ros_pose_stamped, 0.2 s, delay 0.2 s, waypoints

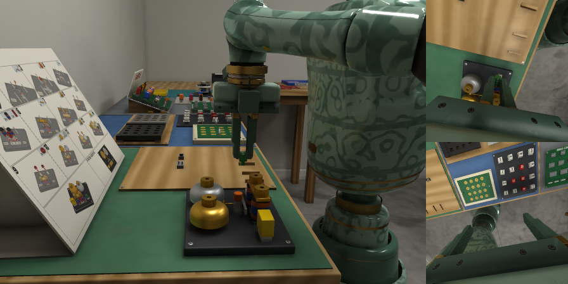R 331 -245 302, 0 0 -100, 0 -100 0, 110. L 398 312 87, 1 0 -100, -100 0 -1, 13. Base. Camera 488 893 266, -6 -96 -27, -100 6 1
right_pose: {position: {x: 0.3315, y: -0.2447, z: 0.3016}, orientation: {x: -1.000, y: 0.000, z: 0.001, w: 0.001}}
right_gripper: {position: 0.1100}
left_pose: {position: {x: 0.3984, y: 0.3115, z: 0.0870}, orientation: {x: -0.707, y: 0.707, z: -0.004, w: 0.002}}
left_gripper: {position: 0.0126}
base: {forward: 0.0000, left: 0.0000, turn_left: 0.000}

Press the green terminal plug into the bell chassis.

right_pose: {position: {x: 0.3313, y: -0.2447, z: 0.3023}, orientation: {x: -1.000, y: 0.000, z: 0.000, w: 0.000}}
left_pose: {position: {x: 0.3875, y: 0.3322, z: 0.0550}, orientation: {x: -0.706, y: 0.708, z: -0.001, w: -0.002}}
left_gripper: {position: 0.0000}
base: {forward: -0.0002, left: 0.0002, turn_left: 0.000}
